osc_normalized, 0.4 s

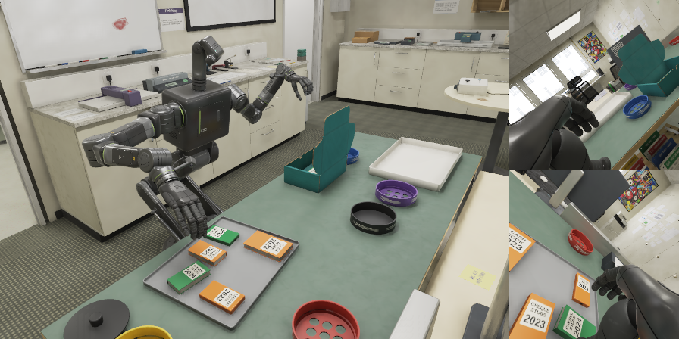R 606 -561 117, 28 -16 -95, 95 -8 29, 72, tips 15 4 124, 21 90 125, 4 90 125, -13 91 121, -27 90 109. L 271 533 206, 54 -20 -82, -77 28 -57, 45, tips 15 -17 124, 21 -77 125, 4 -77 125, -12 -78 122, -28 -80 109. Base. Camera 1223 -1036 654, -58 69 -43, 78 63 -3

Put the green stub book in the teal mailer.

[0.012, -0.161, -0.019, 0.003, 0.057, 0.003, -0.49, 0.000, 0.000, 0.000, 0.000, 0.000, 0.000, 0.000, 0.000, 0.000, 0.000, 0.000, 0.000, 0.000, 0.000, 0.000, 0.003, -0.001, 0.000, 0.000, 0.000, 0.000, 0.06, 0.000, 0.000, 0.000, 0.000, 0.000, 0.000, 0.000, 0.000, 0.000, 0.000, 0.000, 0.000, 0.000, 0.000, 0.000, 0.000, 0.000, 0.000]
